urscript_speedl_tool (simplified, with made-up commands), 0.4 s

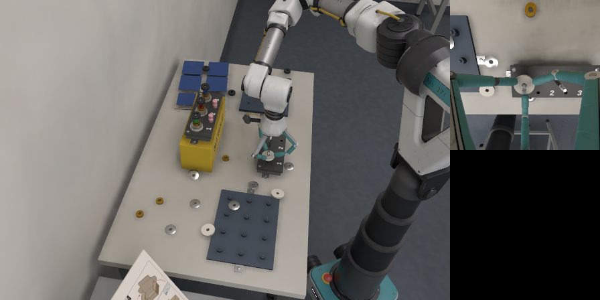R 161 1021 895, 0 100 0, 64 0 77, 33, tips 0 -23 167, 20 11 167, -20 12 167. Base. Camera 1063, 1 74 67, 100 -2 0

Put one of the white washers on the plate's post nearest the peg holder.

speedl(in_tool([-0.001, 0.000, 0.043, 0.00, 0.00, 0.00]), a=5)
rq_move(229)
set_thumb([0.000, 0.000, 0.000])
set_index([0.000, 0.000, 0.000])
set_middle([0.000, 0.000, 0.000])
set_base([0.000, 0.000, 0.000])
